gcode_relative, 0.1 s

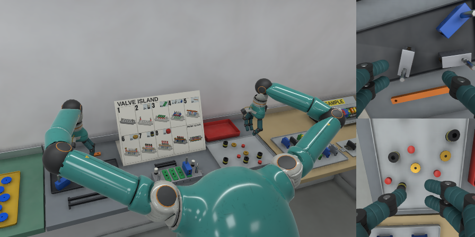R 434 -335 156, 0 0 -100, 100 1 0, 22, tips 0 -20 145, 12 19 146, -12 19 147. L 522 444 113, 0 0 -100, 30 96 0, 66, tips 0 42 146, 12 -41 147, -12 -41 147. Base. Camera -485 438 982, 76 -32 -57, -35 -94 7

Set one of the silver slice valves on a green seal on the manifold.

T1 G91 G1 X0.0 Y0.0 Z0.0 A0.0 B0.0 C0.0 S22.5
T2 G91 G1 X6.1 Y21.1 Z-0.1 A0.1 B0.1 C3.4 S67.4
